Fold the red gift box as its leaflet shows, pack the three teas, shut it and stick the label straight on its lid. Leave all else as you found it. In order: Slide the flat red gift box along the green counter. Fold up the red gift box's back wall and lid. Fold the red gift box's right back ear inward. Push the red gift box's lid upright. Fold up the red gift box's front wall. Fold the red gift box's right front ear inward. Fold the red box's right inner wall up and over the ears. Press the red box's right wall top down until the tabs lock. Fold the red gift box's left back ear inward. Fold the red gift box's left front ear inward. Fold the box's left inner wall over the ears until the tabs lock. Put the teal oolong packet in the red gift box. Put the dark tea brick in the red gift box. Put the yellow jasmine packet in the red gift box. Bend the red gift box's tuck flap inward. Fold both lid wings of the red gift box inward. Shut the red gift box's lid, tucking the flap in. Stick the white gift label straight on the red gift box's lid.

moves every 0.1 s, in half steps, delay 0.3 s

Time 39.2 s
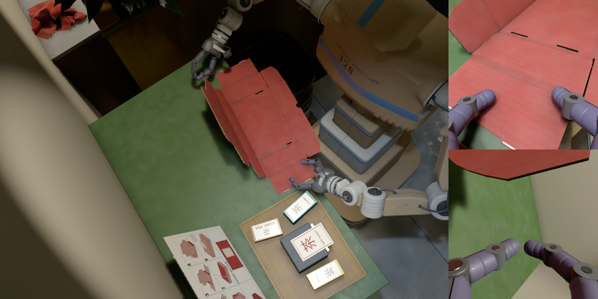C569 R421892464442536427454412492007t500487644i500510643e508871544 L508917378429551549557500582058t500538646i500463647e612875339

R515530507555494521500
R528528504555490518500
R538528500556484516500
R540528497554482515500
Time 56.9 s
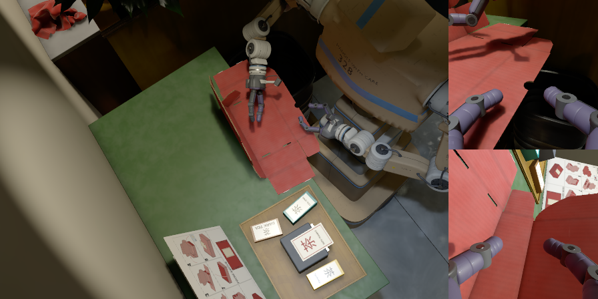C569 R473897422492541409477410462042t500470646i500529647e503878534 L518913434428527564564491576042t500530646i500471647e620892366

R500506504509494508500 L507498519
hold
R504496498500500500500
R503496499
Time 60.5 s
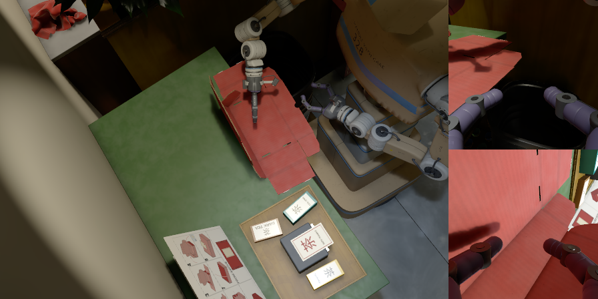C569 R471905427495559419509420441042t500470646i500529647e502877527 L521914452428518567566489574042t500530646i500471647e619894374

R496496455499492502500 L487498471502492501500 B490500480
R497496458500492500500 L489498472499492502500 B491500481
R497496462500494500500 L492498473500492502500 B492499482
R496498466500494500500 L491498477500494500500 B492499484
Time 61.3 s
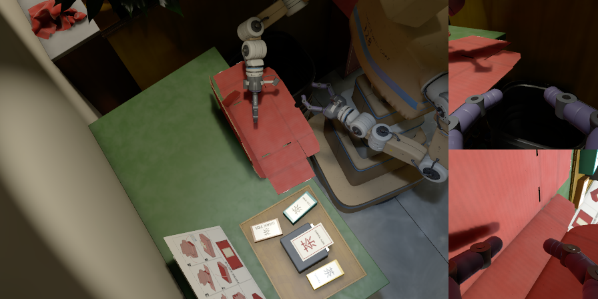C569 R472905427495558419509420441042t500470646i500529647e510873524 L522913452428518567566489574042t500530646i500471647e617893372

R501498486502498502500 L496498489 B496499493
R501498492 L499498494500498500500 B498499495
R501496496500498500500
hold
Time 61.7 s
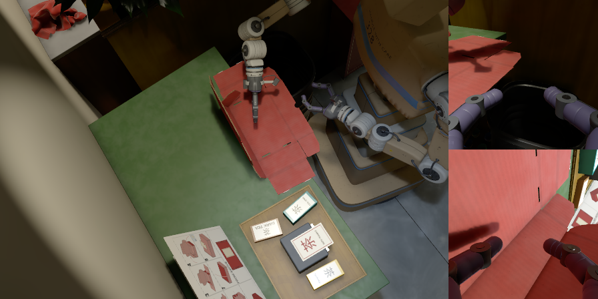C569 R472905427495559419509420441042t500470646i500529647e512870522 L522914452428518567566489574042t500530646i500471647e617893372

hold
hold
hold
hold
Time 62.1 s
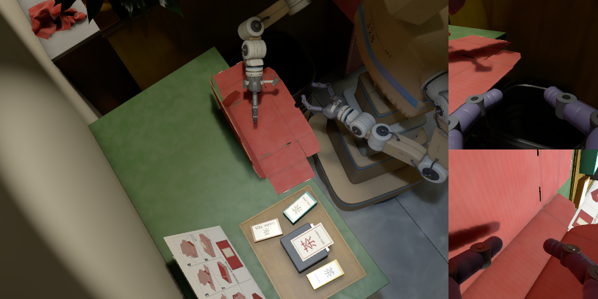C569 R471905427495559419509420441042t500470646i500529647e512869522 L522914452428518567566489574042t500530646i500471647e617892372

hold
R500514500 L497530504
R500530500 L494560509
R500534500 L492564511
R502532500 L491554507
R502524500 L481532495
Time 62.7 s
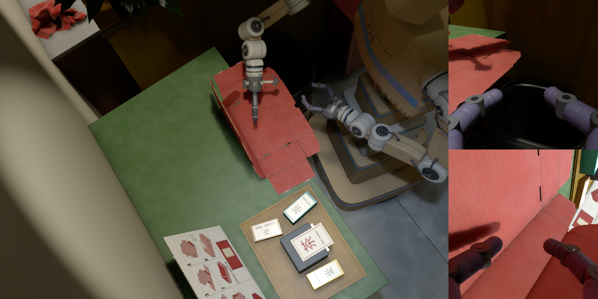C569 R471907427495559419509420441042t500470646i500529647e512869522 L521916453428518567566489574042t500530646i500471647e617893373

R504518501 L466510484
R504514499t500492502 L455500476
Rt500489503 L453494476
Rt500486504 L474488485
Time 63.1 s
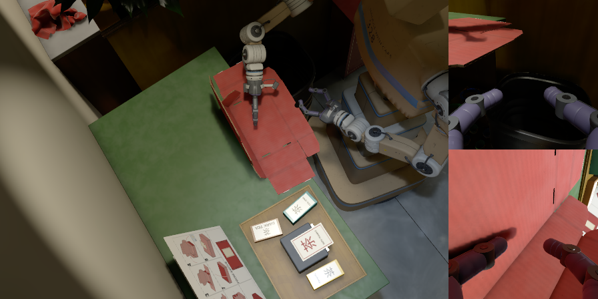C569 R471912427495558419510420441036t500476645i500529647e513871521 L519928454428517567567489574042t500530646i500471647e612894377

Rt500484504 L497482495
Rt500482505 L508472501498502502500
Rt500480505 L508464501497504504500
Rt500479504 L506460499497506504500
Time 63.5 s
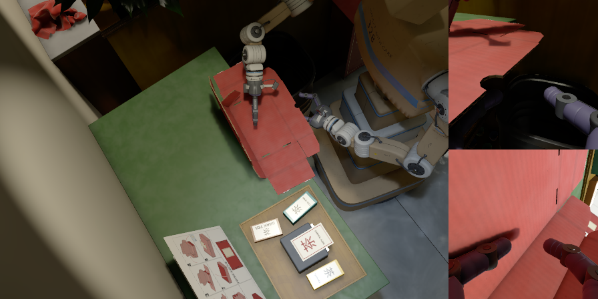C569 R471913427495559419510420441032t500480643i500529647e513871521 L510928450428517567567489574042t500530646i500471647e606893376

Rt500478504 L502458498495508503500
Rt500476504 L498458498495508505500e486490473
Rt500475504 L495456495495508507500
Rt500473504 L489458492493508507500
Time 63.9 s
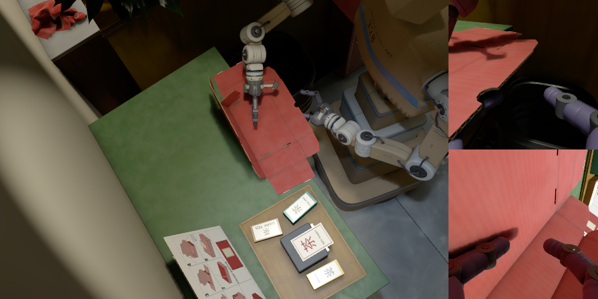C569 R471913427495559419510420441034t500478644i500529647e513870521 L511921450430518569569491572042t500530646i500471647e607892373

Rt500471504 L484462489493508507500
Rt500470503 L478466486493508507500
Rt500470502 L472470483493506505500
Rt500469502 L470478485493500503500
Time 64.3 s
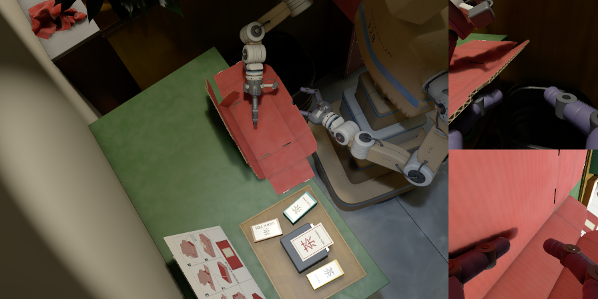C569 R471912427494558419510420441034t500478644i500529647e513870521 L510913449433517572573496568042t500530646i500471647e604890369

Rt500469501 L466486484493494503500
L464488484496492501500
Rt500469501 L464492484498490502500i500497500
L466500486498488502500
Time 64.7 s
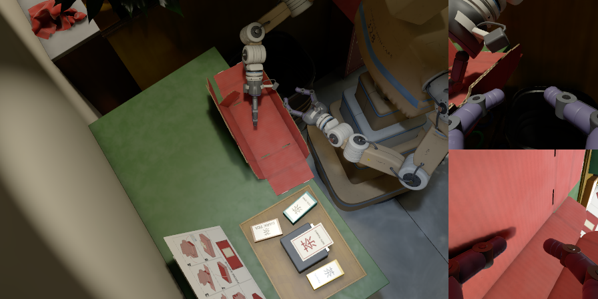C569 R471912426494558419510419442037t500475645i500529647e513870521 L505908446435517574575501566041t500530646i500473647e599888366

L467504488496488499500i500493500
L469508489498488500500
L473508489498488500500i500492501
Li500491501
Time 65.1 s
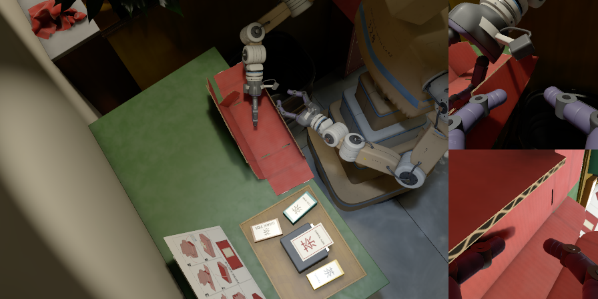C569 R471912426494558419510419442039t500473645i500529647e513870521 L499906444430517570571503570038t500530646i500476646e596888368

Rt500469501 L504502499498500500500i500491501
L535498510500512498500i500491501
L566500519503522496500e518494467
L582508518505520497500
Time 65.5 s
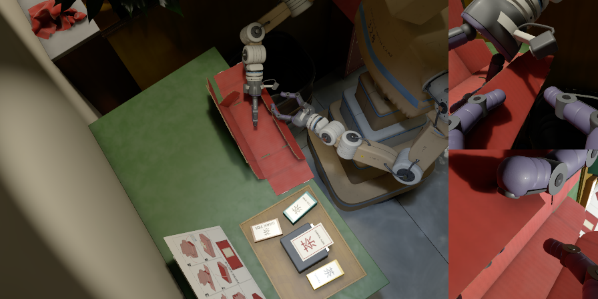C569 R471912426494558419510419442039t500473645i500529647e513870521 L493907442425518564565504576040t500530646i500474646e595889370

L584514506505512495500
L582502481503506496500i500499500
L576488460i500503500
L544488469i500505500
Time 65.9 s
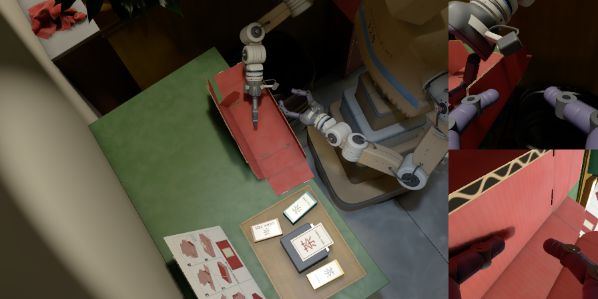C569 R471912426494558419510419442039t500473645i500529647e513870521 L505907445433518572573502568047t500530646i500467647e599888365

L514496488
Li500503500
hold
L502498502
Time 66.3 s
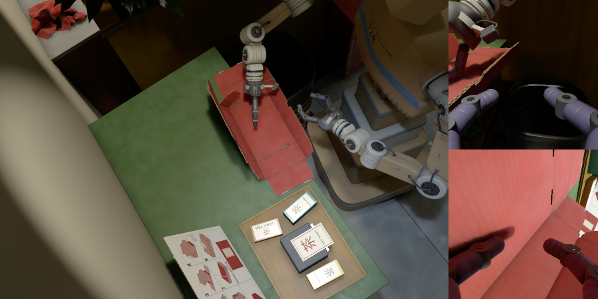C569 R471912426494558419510419442040t500473645i500529647e513870521 L519906439435518574575500566046t500530646i500468647e612887358

Rt500469502 L502498502
L499470492504512499500t500512500i500489500
L496422473511530496500t500517500i500484500
Rt500470502 L497386459513544492500
L497374455516550491500
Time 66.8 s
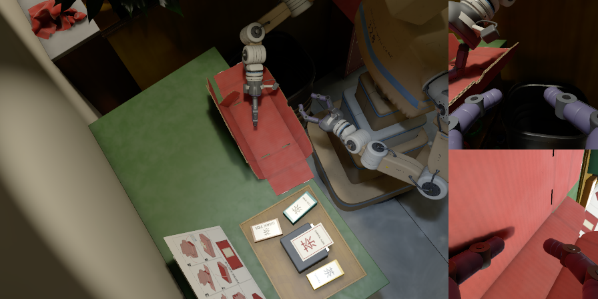C569 R471912426494558419510419442039t500473645i500529647e513870521 L519906439435518574575500566043t500530646i500470647e612886357

L495386459512548490500
L490410464502542488500
L480452474484528485500
L468506486463512481500e418430492
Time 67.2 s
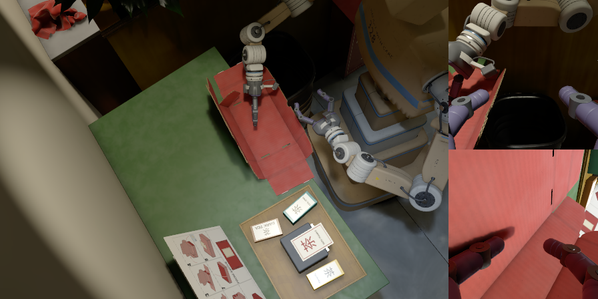C569 R471912426494558419510419442040t500473645i500529647e513870521 L519889433454514588588492547073t500545646i500456647e599875345

L462544498446502483500
L458556499442498484500
L458560499438498483500
L458560499438498481500
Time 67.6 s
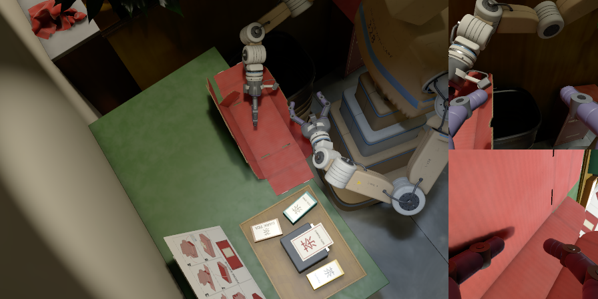C569 R471912426494558419510419442039t500473645i500529647e513870521 L515877426479527594595483525075t500546646i500455647e582861340

L462554500446498485500
Rt500470502 L471548501455498488500
Rt500470502 L484542501469498493500
L494540501
